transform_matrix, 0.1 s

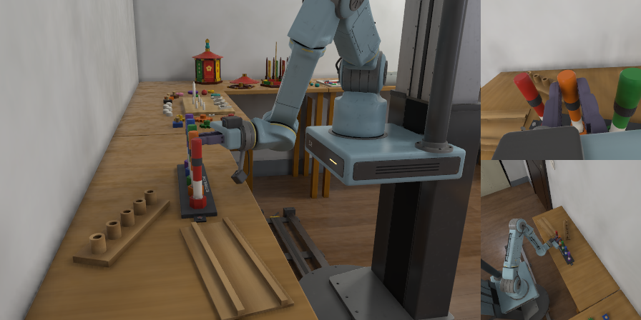R 538 253 135, 96 27 0, 27 -96 -1, 19. Base. Camera 595 1098 361, -16 -94 -30, -99 17 0
matrix: 0.000 0.271 0.963 0.538 -0.007 -0.963 0.271 0.253 1.000 -0.007 0.001 0.135; gripper: 0.019
base: 0.000 0.000 0.000

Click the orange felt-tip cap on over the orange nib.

matrix: 0.020 0.272 0.962 0.536 -0.011 -0.962 0.272 0.253 1.000 -0.016 -0.016 0.134; gripper: 0.032
